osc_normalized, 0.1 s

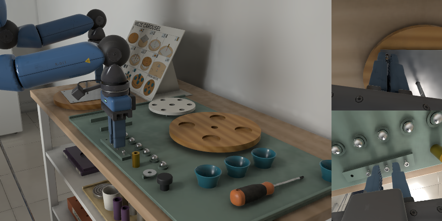R 416 -274 41, 0 0 -100, 10 -100 0, 20. L 476 283 55, 0 0 -100, -6 -100 0, 8. Base. Camera 235 -1126 429, 32 88 -34, 94 -34 0

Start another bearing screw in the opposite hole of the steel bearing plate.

[0.001, 0.000, -0.014, 0.000, 0.000, 0.000, 0.99, 0.002, 0.000, -0.020, 0.000, 0.000, 0.000, 1.00, 0.000, 0.000, 0.000]
